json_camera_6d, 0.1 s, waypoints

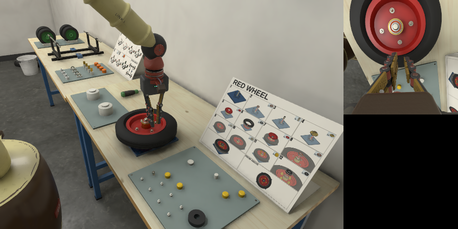R -65 19 908, -3 85 52, 93 -18 34, 16. Base. Camera 612, 3 -86 -52
{"arm": {"position": [-0.065, 0.019, 0.908], "rotation": [-0.378, -0.492, 0.784, 0.925, -0.177, 0.335], "gripper": 0.016}, "base": [0.000, 0.000, 0.000]}

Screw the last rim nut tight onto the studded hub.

{"arm": {"position": [-0.065, 0.054, 0.867], "rotation": [-0.577, -0.438, 0.689, 0.816, -0.281, 0.505], "gripper": 0.016}, "base": [0.000, 0.000, 0.000]}
